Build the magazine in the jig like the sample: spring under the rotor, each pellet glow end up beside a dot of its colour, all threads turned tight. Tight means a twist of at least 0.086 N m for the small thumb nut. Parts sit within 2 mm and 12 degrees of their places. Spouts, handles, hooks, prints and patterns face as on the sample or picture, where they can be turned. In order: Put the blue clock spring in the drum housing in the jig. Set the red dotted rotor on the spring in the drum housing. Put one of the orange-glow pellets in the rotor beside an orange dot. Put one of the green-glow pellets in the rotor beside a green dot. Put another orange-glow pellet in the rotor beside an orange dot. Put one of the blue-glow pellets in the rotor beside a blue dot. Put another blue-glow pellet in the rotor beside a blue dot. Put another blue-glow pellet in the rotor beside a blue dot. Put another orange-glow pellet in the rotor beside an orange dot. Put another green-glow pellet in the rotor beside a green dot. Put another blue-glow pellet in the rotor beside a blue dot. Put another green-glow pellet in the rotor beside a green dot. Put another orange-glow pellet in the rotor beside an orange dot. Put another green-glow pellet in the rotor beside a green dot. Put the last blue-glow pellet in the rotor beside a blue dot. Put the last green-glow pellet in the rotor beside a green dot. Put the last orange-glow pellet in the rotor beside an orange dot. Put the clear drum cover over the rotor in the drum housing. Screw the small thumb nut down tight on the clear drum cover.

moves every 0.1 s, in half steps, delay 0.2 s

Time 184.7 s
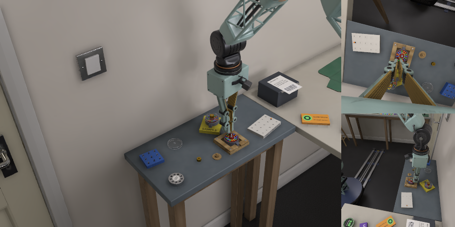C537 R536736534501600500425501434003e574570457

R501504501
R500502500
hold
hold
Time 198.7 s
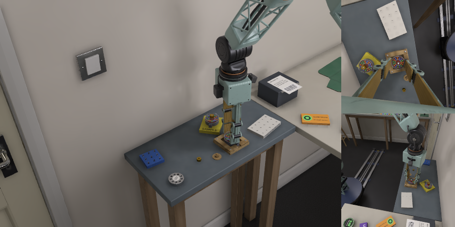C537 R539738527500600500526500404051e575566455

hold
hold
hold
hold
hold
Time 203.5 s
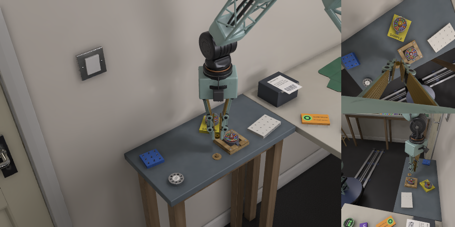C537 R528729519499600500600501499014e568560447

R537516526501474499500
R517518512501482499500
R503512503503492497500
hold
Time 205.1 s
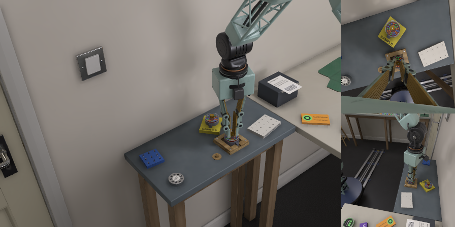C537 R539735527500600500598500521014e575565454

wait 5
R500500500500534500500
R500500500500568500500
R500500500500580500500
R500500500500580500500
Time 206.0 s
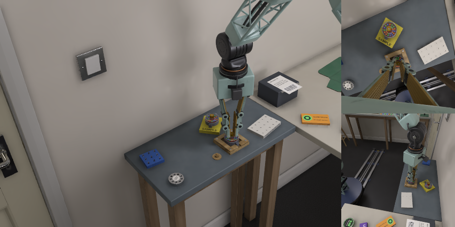C537 R539735527500600500600500504014e575565454

R500500500500580500500
R500500500500580500500
R500500500500580500500
R500500500500580500500
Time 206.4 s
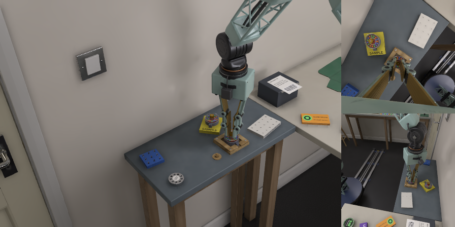C537 R539735527500600500584500446014e575565454

R500500500500580500500
R500500500500580500500
R500500500501580501500
R500500500501580501500
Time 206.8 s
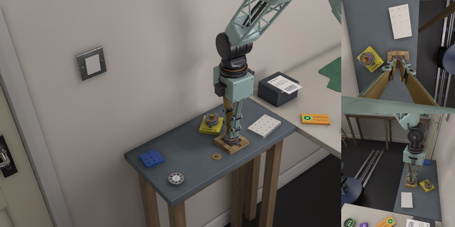C537 R539735527500600500539500408014e575565454

R500500500500582500500
R499500501500582500500
R499500501500580500500
R500500500500580500500
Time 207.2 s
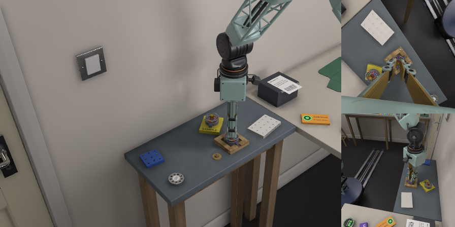C537 R539735527500600500478500402014e575565454

R500500500500582500500
R500500500500580500500
R500500500500580500500
R500500500500580500500
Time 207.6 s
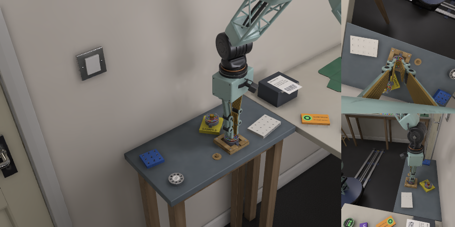C537 R539735527500600500426500433014e575565454

R500500500500582500500
R500500500500582500500
R501500501500580500500
R501500501500580500500
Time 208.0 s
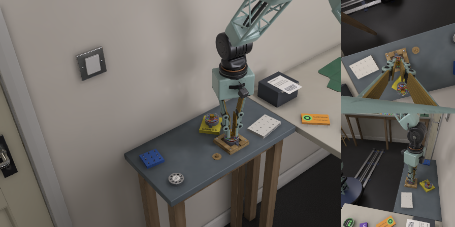C537 R539735527500600500401500488014e575565454

R500500500500580500500
R500500500500580500500
R500500500500582500500
R501500501500582500500
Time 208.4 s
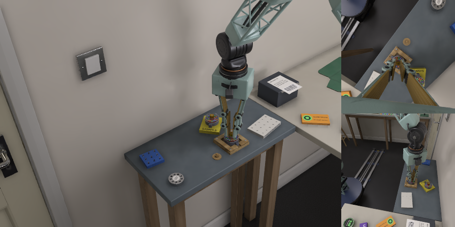C537 R539735527500600500408500540014e575565454

R501500501500580500500
R501500499500580500500
R501500499501580499500
R500500500501580499500
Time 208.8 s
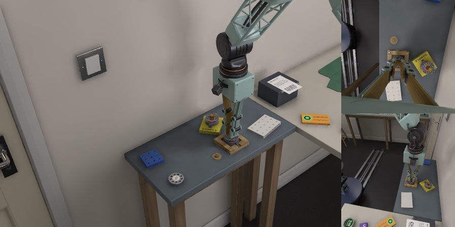C537 R539735527499600500454500589014e575565454

R501498501500582500500
R501498501499582501500
R500498500500580500500
R500500500500580500500
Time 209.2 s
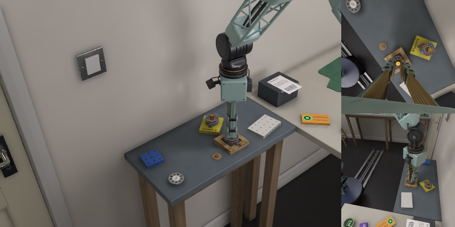C537 R539735527500600500506500600014e575565454

R500500500500582500500
R500500500500572500510
R500500500499542499508
hold
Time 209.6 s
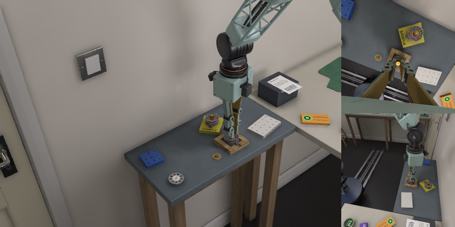C537 R539735527499600500568500573014e576565454

hold
hold
hold
R500500500501466501500
R500500500501432501500
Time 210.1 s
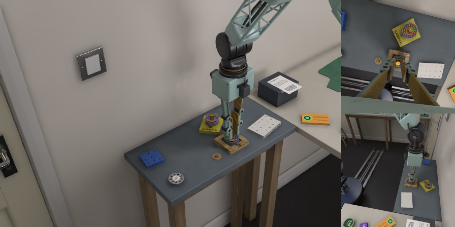C537 R539735527500600500576500565023e575565454

R500500500500420500500
R500500500500420500500
R500500500500420500500
R500500500500420500500
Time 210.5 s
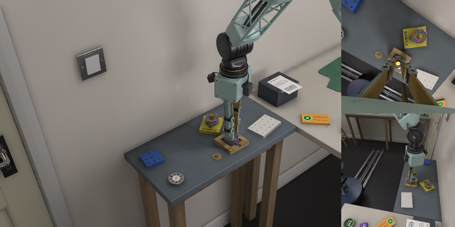C537 R539735527500600500545500589022e575565454

R500502500500420500500
R500502500500420500500
R500500500500420500500
R500500500500420500500
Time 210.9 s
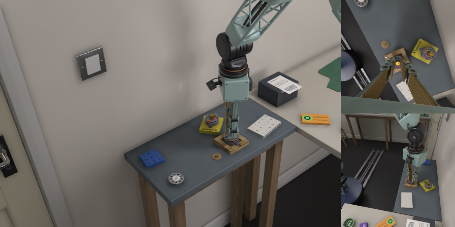C537 R539735527500600500486500599022e575565454

R500500500501420499500
R500500500501420499500
R500500500500420500500
R500500500500420500500
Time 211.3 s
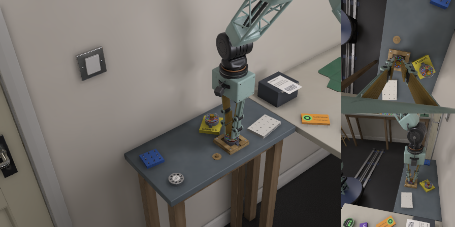C537 R539735527500600500432500573022e575565454

R500500500500420500500
R500500500500420500500
R500500500500420500500
R500502500500420500500
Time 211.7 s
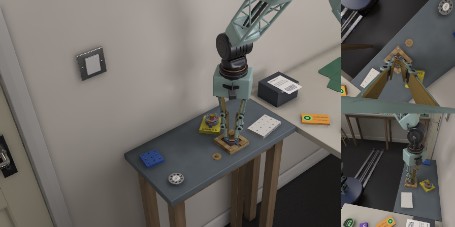C537 R539735527500600500402500521022e575565454

R500500500500420500500
R500500500500420500500
R500500500500420500500
R500502500500420500500
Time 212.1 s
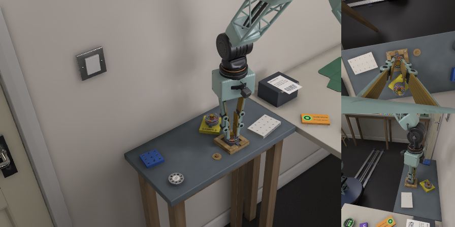C537 R539735527500600500408500461022e575565454

R500500500500420500500
R500500500501420499500
R500500500501420499500
R500500500500420500500
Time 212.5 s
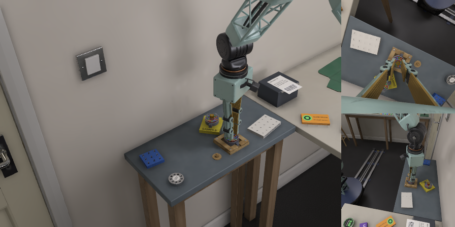C537 R539735527499600500447500415022e575565454

R500500500500420500500
R500500500500420500500
R500502500500420500500
R500500500500420500500
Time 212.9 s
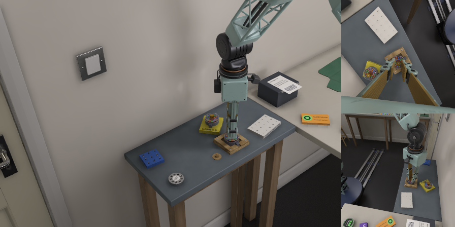C537 R539735527500600500497500400022e575565454

R500500500500420500500
R500500500500420500500
R500502500500420500500
R500500500500430500486
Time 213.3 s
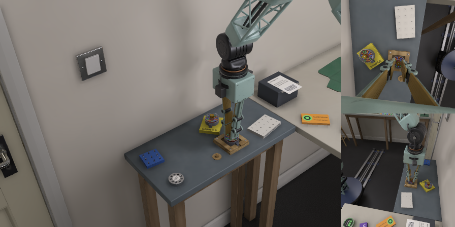C537 R539735527500600500561500421022e575565454

R500500500500460500500
hold
hold
hold
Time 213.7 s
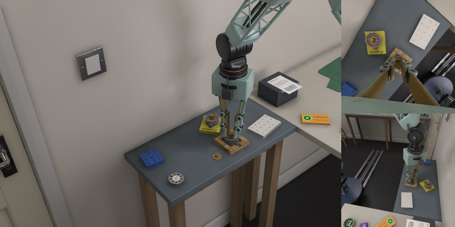C537 R539735527500600500591500458021e575565454

hold
R500500500500500500493
hold
hold
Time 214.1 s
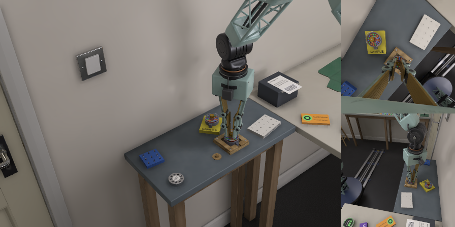C537 R539736527500600500591500458014e575565454

R500500500500534500500
R500500500500568500500
R500500500500580500500
R500500500500580500500
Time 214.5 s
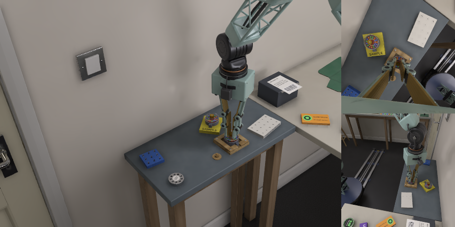C537 R539736527500600500582500443014e575565454

R500500500500580500500
R500500500500580500500
R500500500500582500500
R500500500500580500500
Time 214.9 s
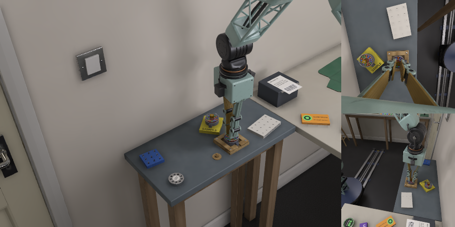C537 R539736527500600500535500406014e575565454

R500500500500580500500
R500500500500580500500
R500500500500580500500
R500500500500580500500
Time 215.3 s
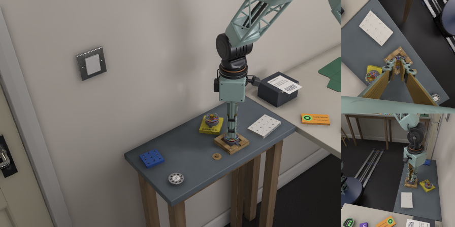C537 R539736527500600500475500403014e575565454

R500500500500580500500
R500500500500580500500
R500500500500580500500
R500500500500580500500
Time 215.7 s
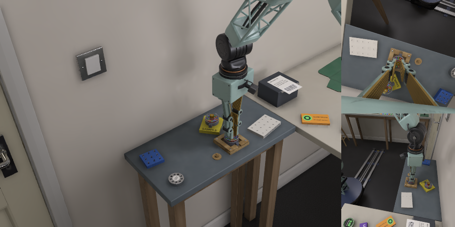C537 R539736527500600500424500435014e575565454

R500500500500580500500
R500500500500580500500
R500500500500580500500
R501500501500582500500
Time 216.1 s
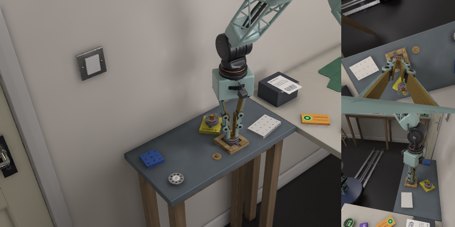C537 R539736527500600500402500483014e575565454

R501500501500580500500
R501500501500580500500
R500500500500580500500
R500500500500580500500
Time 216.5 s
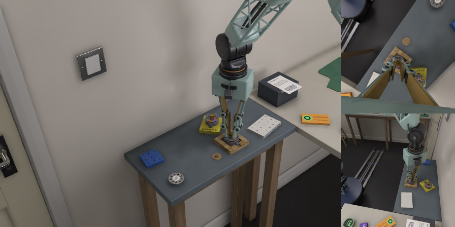C537 R539736527500600500413500549014e575565454

R500500500500580500500
R501500501500580500500
R503500500500582500500
R501500499500580500500
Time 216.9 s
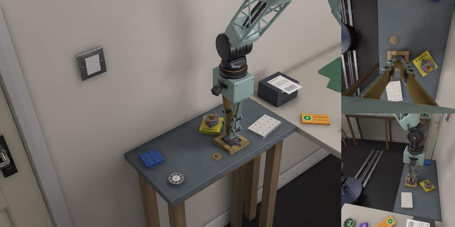C537 R539736527500600500456500590014e575565454

R500500500501580499500
R500500500501580499500
R501498501500580500500
R501498501500580500500
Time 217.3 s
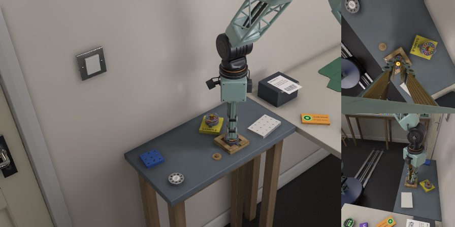C537 R539736527500600500516500599014e575565454

R500500500500580500500
R500500500500572500510
R500500500500540500508
R500500500500512500500
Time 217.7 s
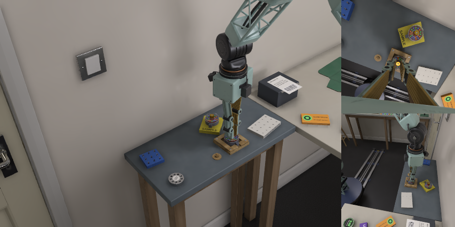C537 R539736527500600500569500573014e575565454

hold
hold
hold
R500500500500466500500
R500500500500432500500
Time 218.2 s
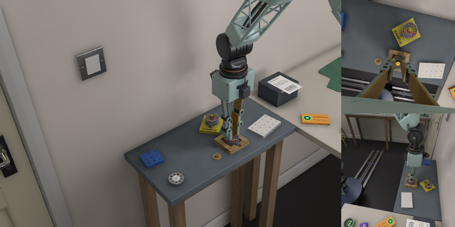C537 R539736527500600500577500564022e575565454

R500500500500420500500
R500500500500420500500
R500500500500420500500
R500500500500418500500
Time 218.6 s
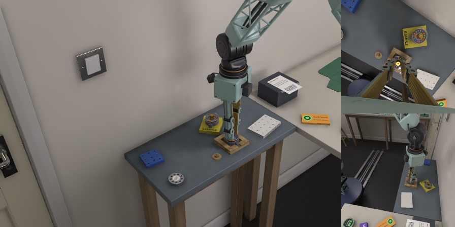C537 R539736527500600500546500589022e575565454

R500500500500418500500
R500500500500420500500
R500500500500420500500
R500500500500420500500
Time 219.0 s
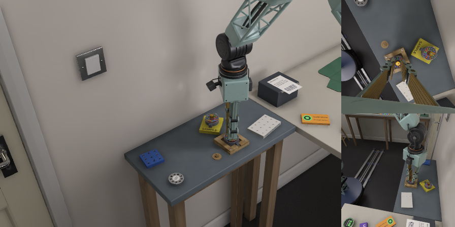C537 R539736527500600500486500599022e575565454

R500500500500420500500
R500500500500420500500
R500500500500420500500
R500500500500420500500
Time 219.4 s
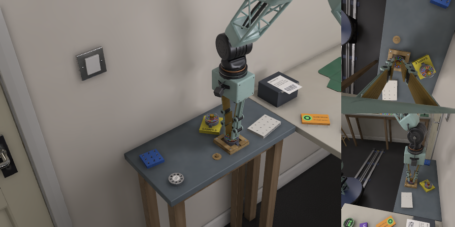C537 R539736527500600500432500573022e575565454

R500500500500420500500
R500500500500420500500
R500500500500420500500
R500500500500420500500
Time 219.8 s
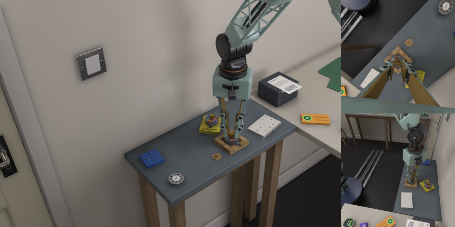C537 R539736527500600500402500521022e575565454

R500500500500420500500
R500500500500420500500
R500500500500420500500
R500500500500420500500
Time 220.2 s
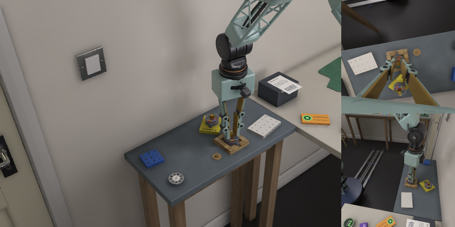C537 R539736527500600500408500462022e575565454

R500500500500420500500
R500500500500420500500
R500500500500420500500
R500500500500420500500
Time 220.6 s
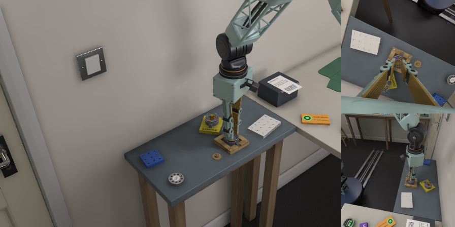C537 R539736527500600500446500416022e575565454

R500500500500420500500
R500500500500420500500
R500500500500420500500
R500500500500420500500
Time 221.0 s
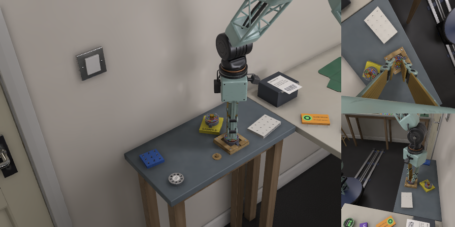C537 R539736527500600500504500400022e575565454

R500500500500420500500
R500500500500420500500
R500500500500420500500
R500500500500432500500
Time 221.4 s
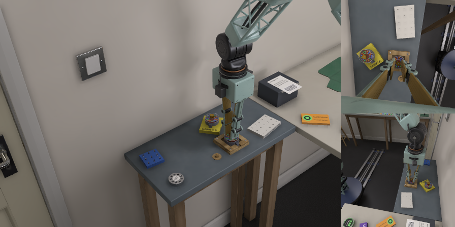C537 R539736527500600500554500416022e575565454

R500500500500460500500
hold
hold
R500500500500502500486
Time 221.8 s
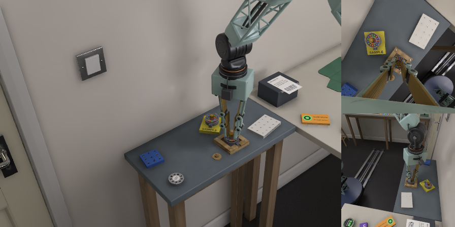C537 R539736527500600500590500457022e575565454

hold
hold
hold
hold
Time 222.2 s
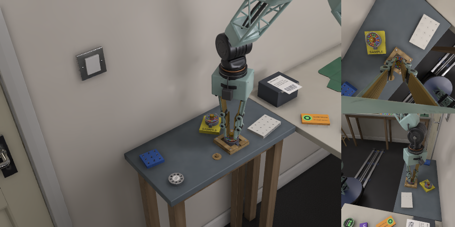C537 R539736527500600500590500457017e575565454

hold
R500500500500500500494
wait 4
R500500500500534500500
R500500500500568500500
R500500500500580500500
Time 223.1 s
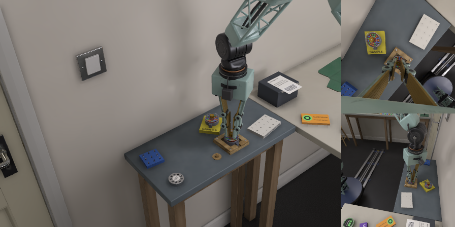C537 R539736527500600500589500454014e575565454

R500500500500580500500
R500500500500580500500
R500500500500580500500
R500500500500580500500
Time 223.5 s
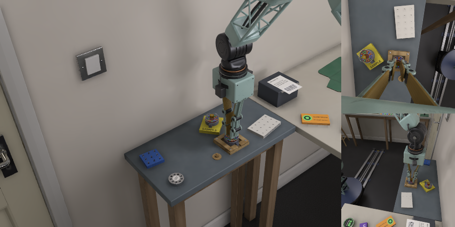C537 R539736527500600500548500412014e575565454

R500500500500580500500
R500500500500580500500
R500500500500580500500
R500500500500580500500
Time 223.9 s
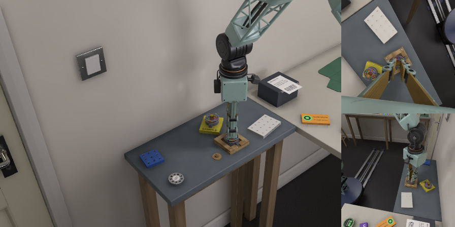C537 R539736527500600500489500401014e575565454

R500500500500580500500
R500500500500580500500
R500500500500578500500
R500500500500580500500
